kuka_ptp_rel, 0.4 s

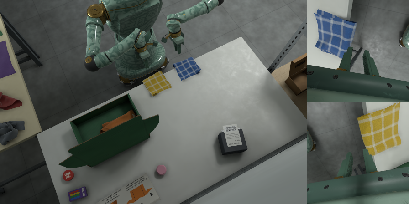R joints 104 32 -73 127 123 -132 48, 493 -105 867, 32 0 -95, 95 -1 32, 26. L joints 122 35 -93 126 118 -107 35, 494 112 866, 30 1 -95, -95 0 -30, 26. Torso joints 139. Base. Camera 1238 -359 2210, -35 13 -93, 45 89 -5

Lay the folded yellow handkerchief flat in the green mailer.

R: PTP_REL {A1 -7.71, A2 -0.07, A3 -2.57, A4 5.40, A5 -14.76, A6 -0.95, A7 1.97}
L: PTP_REL {A1 -4.98, A2 0.51, A3 -3.83, A4 6.20, A5 -14.76, A6 0.27, A7 7.03}
